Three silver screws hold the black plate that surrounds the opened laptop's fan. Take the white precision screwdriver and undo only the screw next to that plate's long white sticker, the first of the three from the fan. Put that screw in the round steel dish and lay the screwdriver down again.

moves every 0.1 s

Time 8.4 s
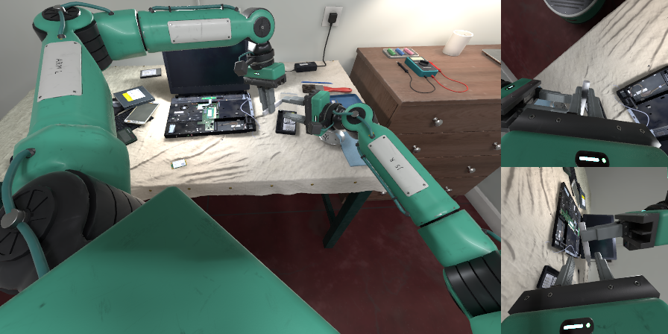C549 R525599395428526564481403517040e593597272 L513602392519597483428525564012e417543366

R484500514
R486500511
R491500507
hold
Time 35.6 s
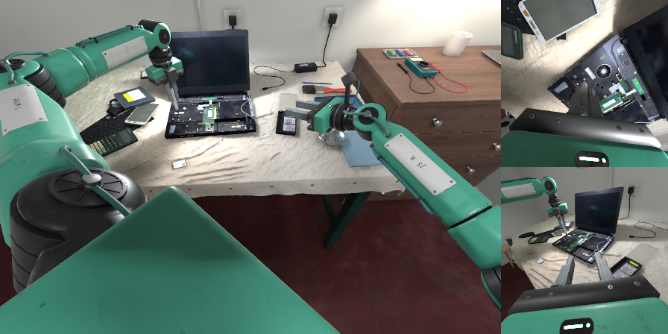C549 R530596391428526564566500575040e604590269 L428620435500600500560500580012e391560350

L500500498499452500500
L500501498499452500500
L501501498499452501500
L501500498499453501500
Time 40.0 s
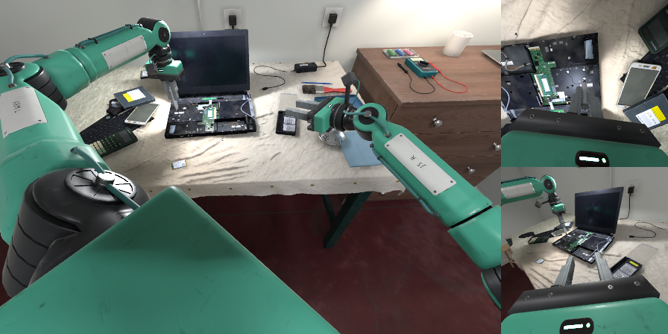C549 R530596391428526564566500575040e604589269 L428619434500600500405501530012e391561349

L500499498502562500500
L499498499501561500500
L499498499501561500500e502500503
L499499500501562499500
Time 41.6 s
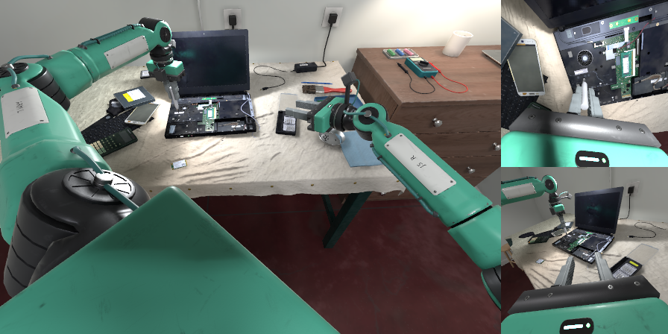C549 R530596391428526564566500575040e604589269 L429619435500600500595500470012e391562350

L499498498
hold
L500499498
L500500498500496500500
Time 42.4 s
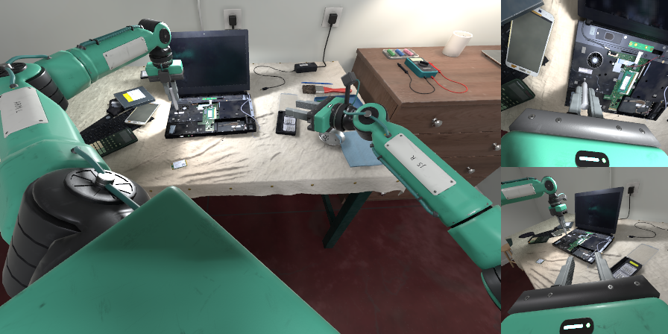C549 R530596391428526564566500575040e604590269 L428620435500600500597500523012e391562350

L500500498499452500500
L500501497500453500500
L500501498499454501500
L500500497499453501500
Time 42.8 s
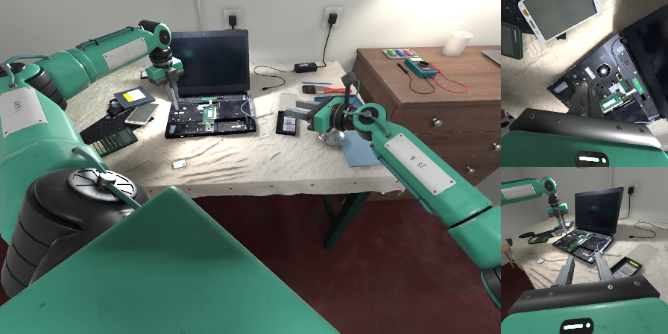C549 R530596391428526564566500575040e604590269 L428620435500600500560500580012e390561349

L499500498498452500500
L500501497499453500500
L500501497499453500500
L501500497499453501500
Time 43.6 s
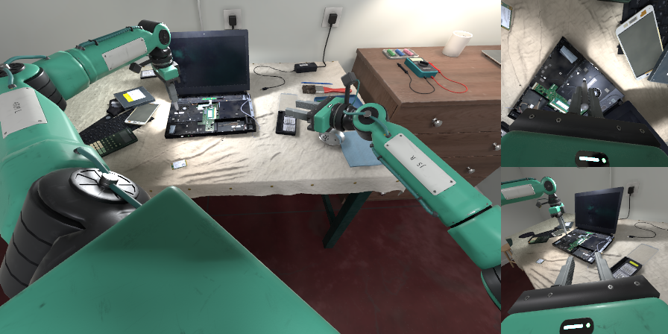C549 R530596391428526564566500575040e604590269 L428620435500600500432500573012e390561349

L500501497499453500500
L501501498498453501500
L501501498498453501500
L500501498498453500500
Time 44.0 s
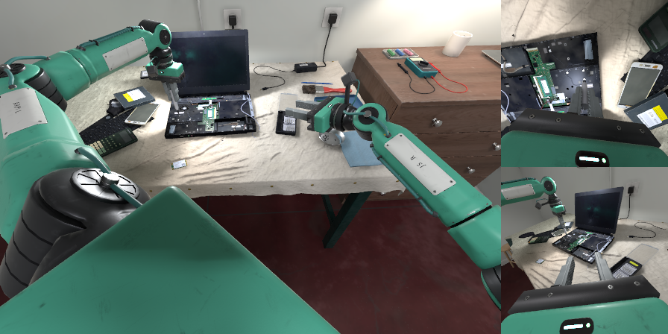C549 R530596391428526564566500575040e604590269 L428620434500600500401500513012e390562349

L501501497499453500500
L500501497499453500500
L500501497499453500500
L501501498498452500500
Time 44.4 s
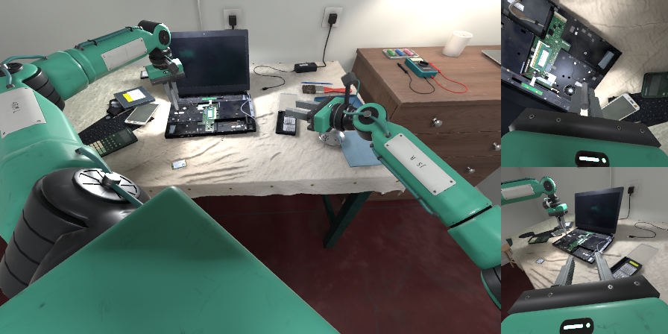C549 R530596391428526564566500575040e604590269 L429620434500600501416501446012e390561349

L501501498498453500500
L501501499498453500500
L500501499498453500500
L500501499498453500500
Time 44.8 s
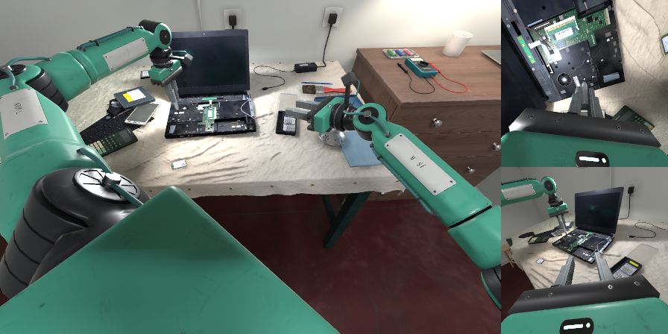C549 R530596391428526564566500575040e604590269 L429620435500600500469500405012e390562349

L500501498499453500500
L501501498499452501500
L501501498499453501500
L500501499498453500500
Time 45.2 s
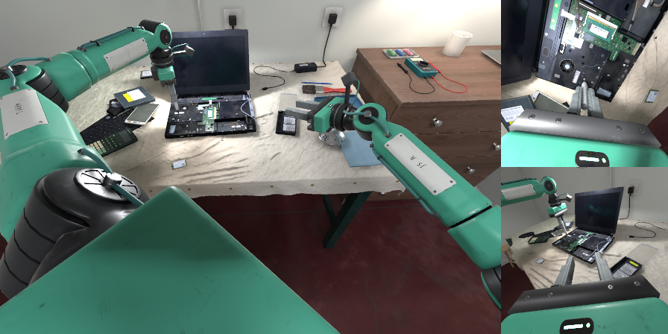C549 R530596391428526564566500575040e604590269 L429620435500600501538501407012e391563349

L500501498499453500500
L500501498499462500500
L500501498499480500500
hold
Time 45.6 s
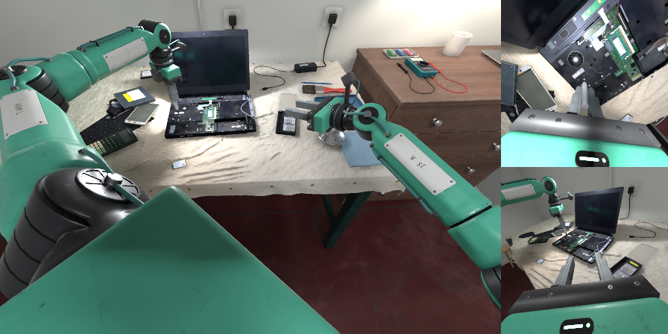C549 R530596391428526564566500575040e604590269 L429620435501600500574500432012e391563349

hold
L500498498
L500495498500505500500
L501494498500525500500
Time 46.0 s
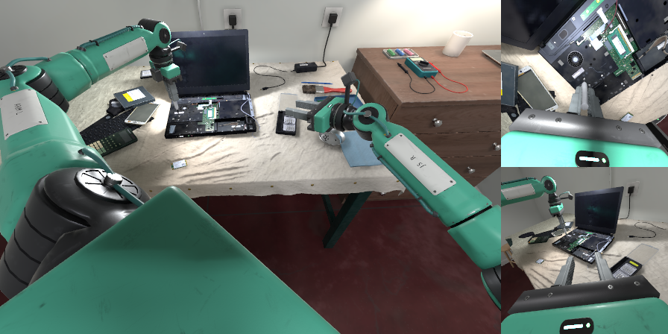C549 R530596391428526564566500575040e604589269 L429619435500600500569500428012e391563349

L501495498501548500500
L501498498501559500500
L500499498501560499500
L500499498501561499500
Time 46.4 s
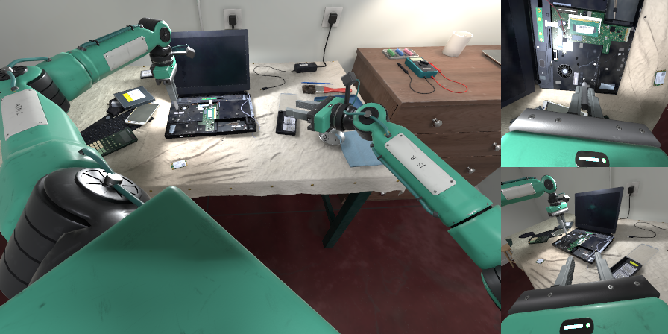C549 R530596391428526564566500575040e604589269 L429619434500600500492500400012e391563349

L499498497502561499500
L500498497502562500500
L500498498501561500500
L500499498501561500500
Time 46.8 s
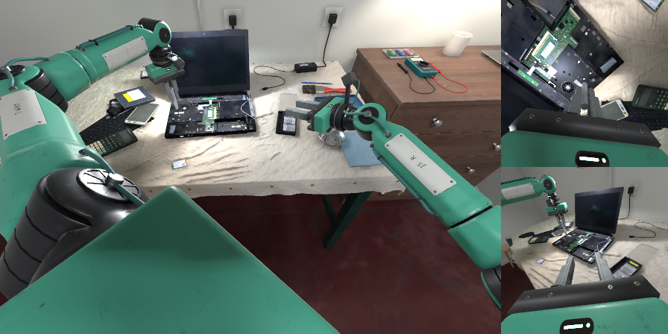C549 R530596391428526564566500575040e604589269 L429619434500600500417500445012e390562349

L499499499501560499500
L498498499501561499500
L499498499501561500500
L500499498502561500500
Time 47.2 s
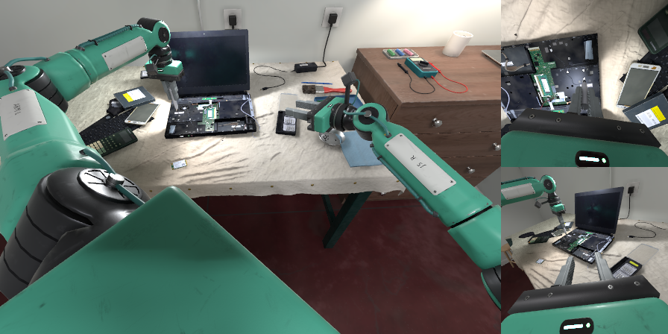C549 R530596391428526564566500575040e604589269 L428619434500600500405500531012e390563349

L500499499501561500500
L500498499501561500500
L500498500501562499500e503500503
L499498500501561499500
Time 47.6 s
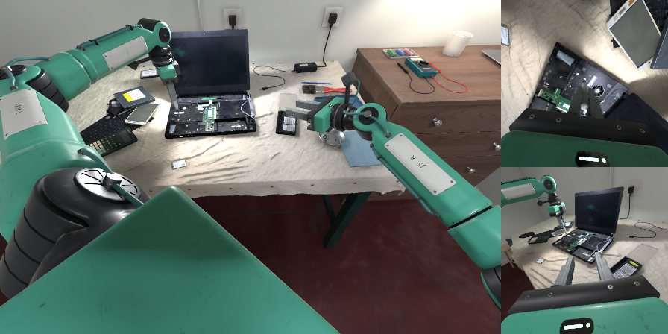C549 R530596391428526564566500575040e604590269 L428619435500600499465501594012e391562349

L499498499502562499500
L500499498502561500500
L500498499502561500500
L501498500501561500500
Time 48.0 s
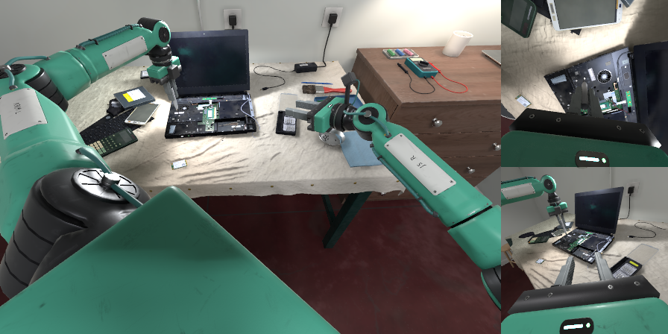C549 R530596391428526564566500575040e604590269 L428619435500600500550500586012e391562349

L500499500501562499500
L501499499501562499500
L500498498502560499500
L501498498502561499500
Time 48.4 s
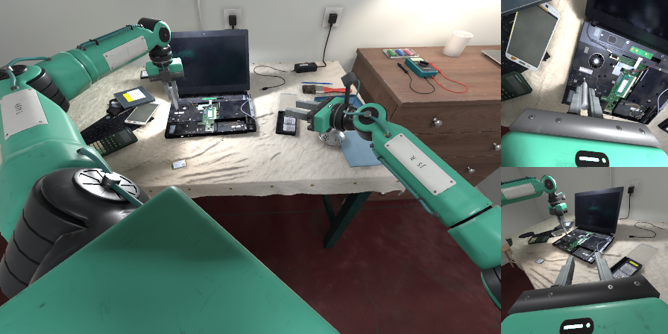C549 R530596391428526564566500575040e604590269 L428619435500600500599500514012e391563349

L501499499501557500500
L501500499501536500500
L501499499500514500500
L500498498500502500500
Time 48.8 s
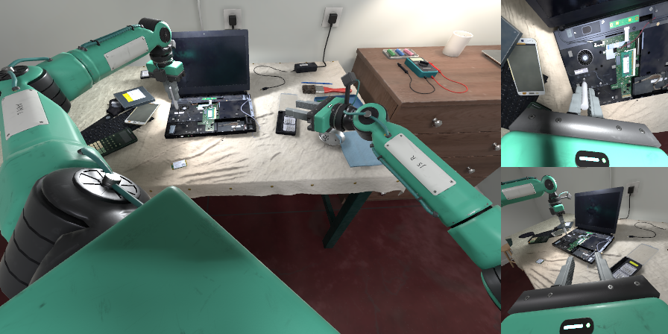C549 R530596391428526564566500575040e604590269 L429619435500600500595500470012e391563350

hold
hold
L499499499
L499500499500497500500
L499500499500481500500
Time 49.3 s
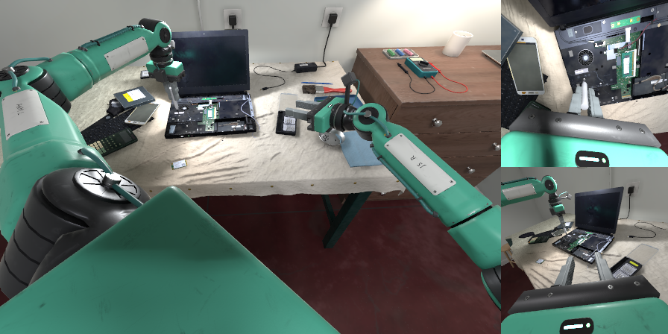C549 R530596391428526564566500575040e604590269 L429620435500600500597500475012e391563350

L499500498500463500500
L499500497500454500500
L499500498499453500500
L500501498499452501500
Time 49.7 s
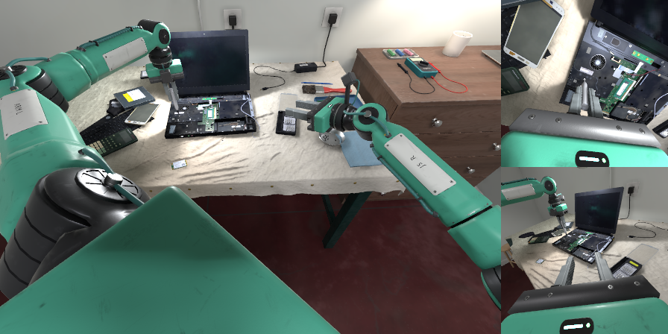C549 R530596391428526564566500575040e604590269 L428620435501600500592499540012e391563349

L500501498499453501500
L500501498499453501500
L500501498499452500500
L500501497499453500500
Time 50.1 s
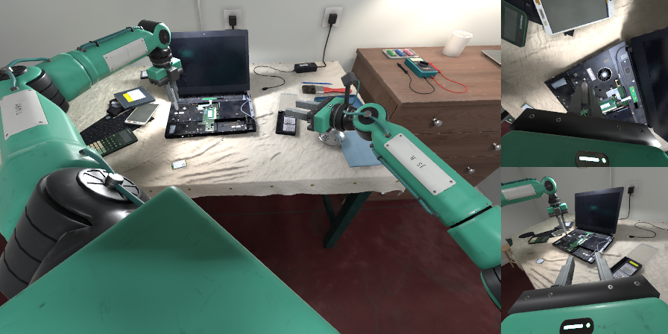C549 R530596391428526564566500575040e604590269 L428620435500600500545499589012e390563349

L500501497499453500500
L500501498498454501500
L501501498498453501500
L500501497499452500500
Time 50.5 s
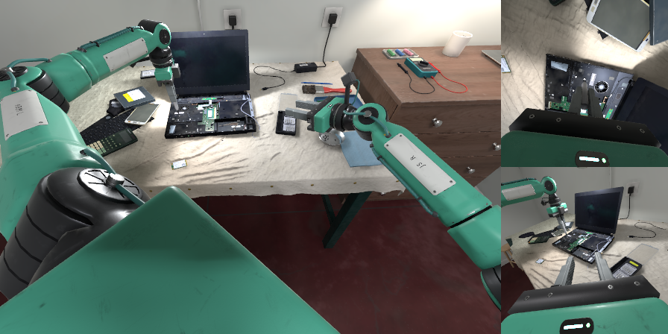C549 R530596391428526564566500575040e604590269 L428620435500600500477500597012e391563349

L500501498499453500500
L500501497499453500500
L501501497499453501500
L501501497499453501500
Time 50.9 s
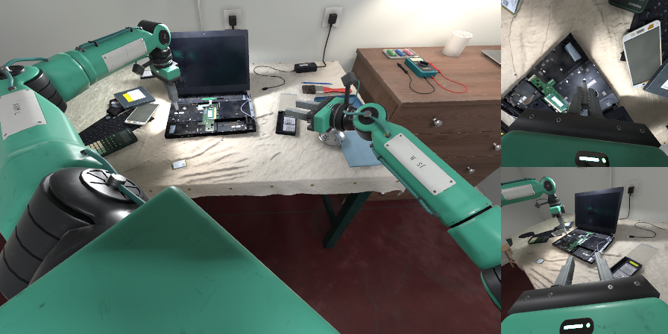C549 R530596391428526564566500575040e604590269 L428620434500600501420499560012e390562349

L500501498498453500500
L500501498498453500500
L500501498498453500500
L501501498499453501500
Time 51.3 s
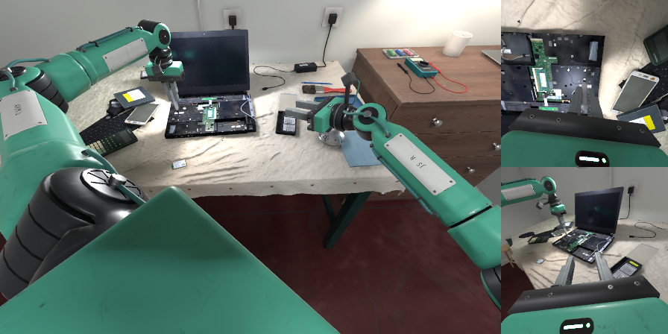C549 R530596391428526564566500575040e604590269 L428620434501600500400501496012e390563349

L501501498499453501500
L501501498499453501500
L500501498499453500500
L500501498499453500500
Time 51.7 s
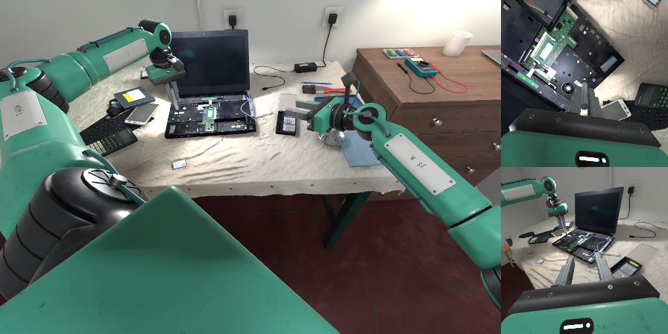C549 R530596391428526564566500575040e604590269 L429620434500600501426501432012e390563349

L500501498499453500500
L501501499498453501500
L501501499498453501500
L500501498499453500500
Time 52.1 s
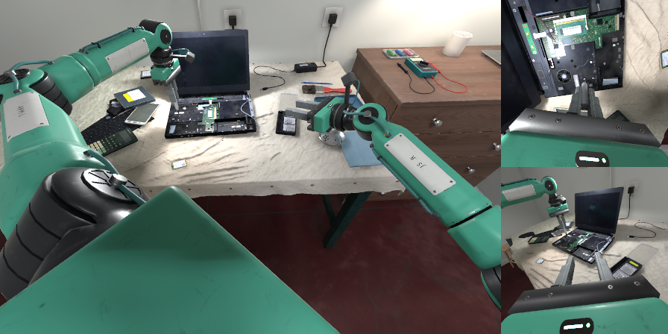C549 R530596391428526564566500575040e604590269 L429620435500600500487500401012e391565350

L500501499499452500500
L500501499499454500500
L501501499499453501500
L500501499499453501500
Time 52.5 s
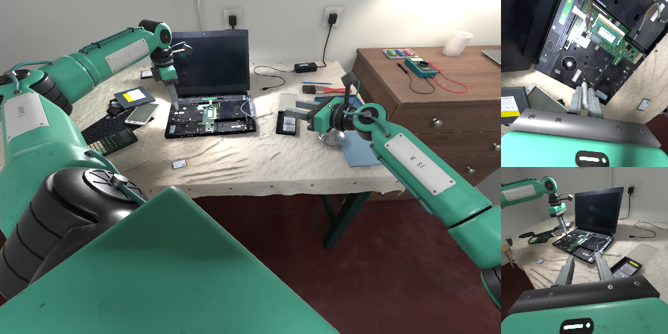C549 R530596391428526564566500575040e604590269 L429620435500600500553500415012e391565350

L500501499499461500500
L500501498500479500500
hold
hold
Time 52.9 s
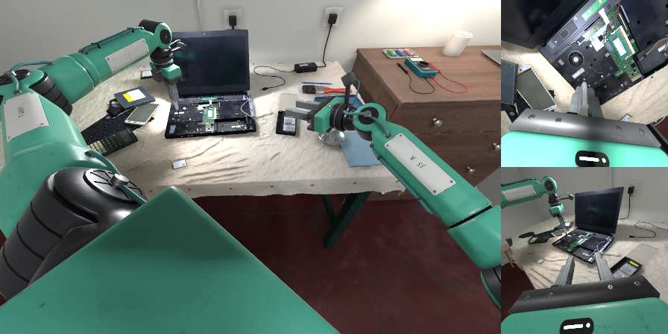C549 R530596391428526564566500575040e604590269 L429620435500600500574500433012e391565350

hold
L500497498
L500495498500505500500
L501494498500526500500
L500496498501548499500
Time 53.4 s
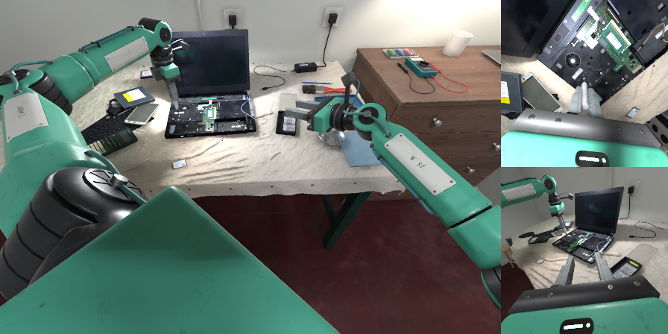C549 R530596391428526564566500575040e604590269 L429619435500600500555500417012e391565349

L500498498501558499500
L500498498501561499500
L501498498501561500500
L499498497502562499500
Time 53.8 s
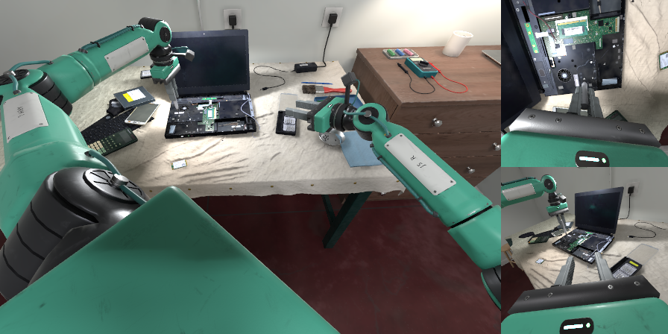C549 R530596391428526564566500575040e604589269 L429619434500600500469500405012e391565349

L499499498501561499500
L499498498501560500500
L500499498501561500500
L500498498501562500500
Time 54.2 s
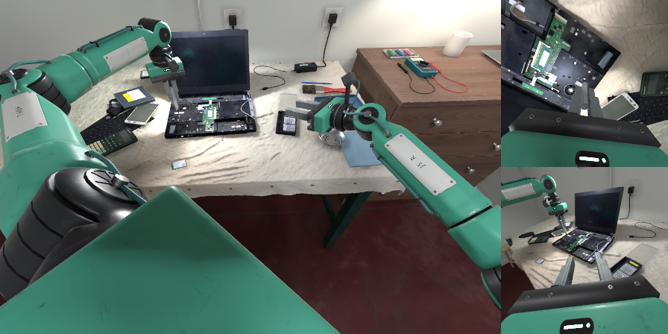C549 R530596391428526564566500575040e604590269 L429619434500600500406500465012e391564349

L499498499501561499500
L499498499501561499500
L498499498502562499500
L499499498502561500500
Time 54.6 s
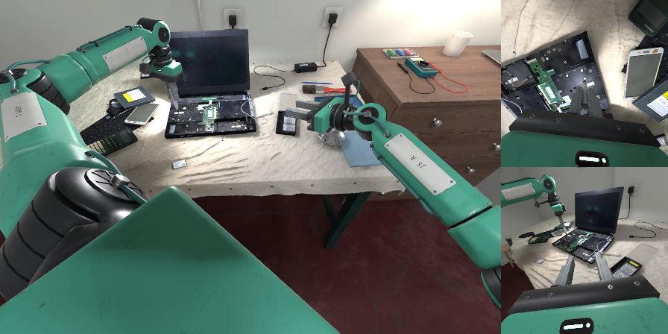C549 R530596391428526564566500575040e604590269 L428619434500600500414500551012e390564349

L500498499501561500500
L501499499501561500500
L499499500501561499500e503500503
L499498499502561499500
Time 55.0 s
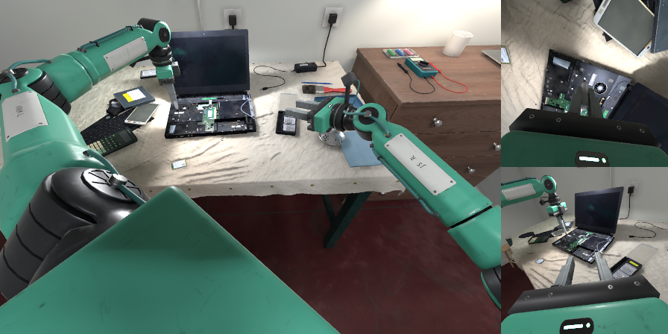C549 R530596391428526564566500575040e604589269 L428619435500600499486501599012e391564349

L499497499502562499500
L501499499501562500500
L501499500501561500500
L500499499502561499500
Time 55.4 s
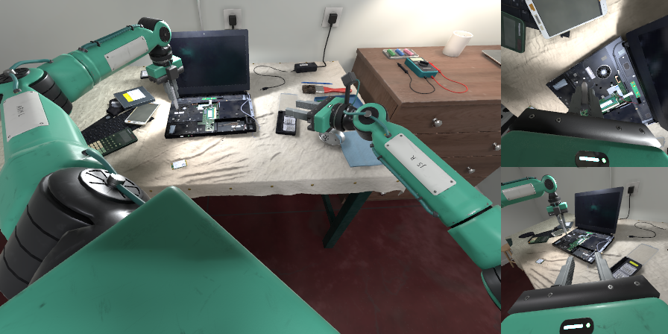C549 R530596391428526564566500575040e604589269 L428619435500600500569500573012e391564350

L500498499502561499500
L501498498502561500500
L502498499501561500500
L501499499501557500500
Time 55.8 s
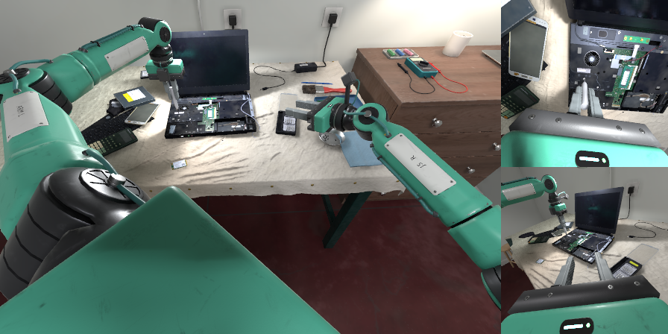C549 R530596391428526564566500575040e604589269 L429619435500600500600500492012e391564350

L500499498501536499500
L499499499500514499500
L499498498500502500500
hold
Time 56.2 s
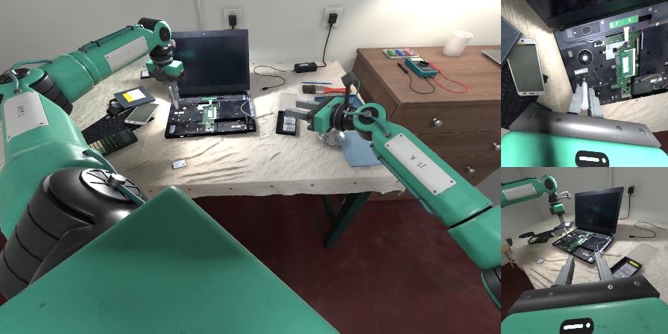C549 R530596391428526564566500575040e604589269 L429619435500600500596500470012e391564350

hold
hold
L500499499
L500500499500497500500
L500500498500481500500
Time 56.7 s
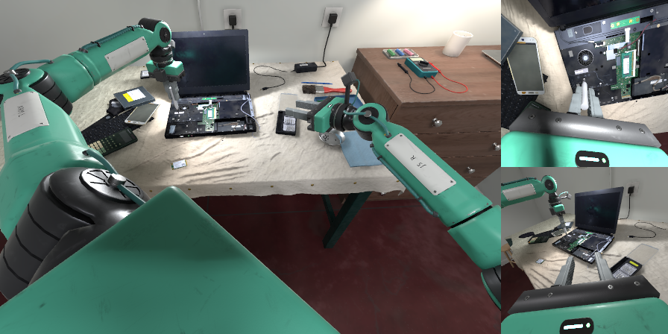C549 R530596391428526564566500575040e604589269 L429619435500600500597500475012e391564350

L499500498500463500500
L499500498499455500500
L499501498499453500500
L500501498499453501500
